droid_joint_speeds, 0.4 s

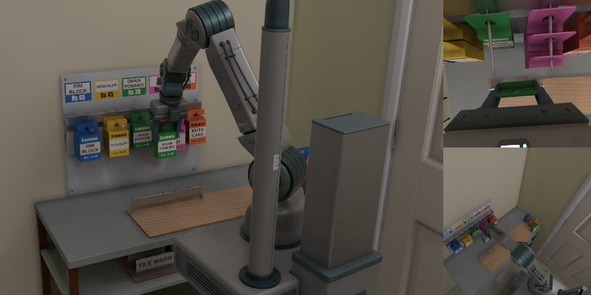R joints -27 28 -35 104 25 39 -17, 604 -6 230, 26 -2 -97, -7 -100 0, 63. Torso joints 532. Base. Camera -882 835 818, 76 -54 -34, -57 -82 3

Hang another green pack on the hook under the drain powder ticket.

[-0.12, 0.07, -0.02, -0.19, -0.05, 0.12, 0.24, 0.45, 0.000, 0.000, 0.000, 0.000]
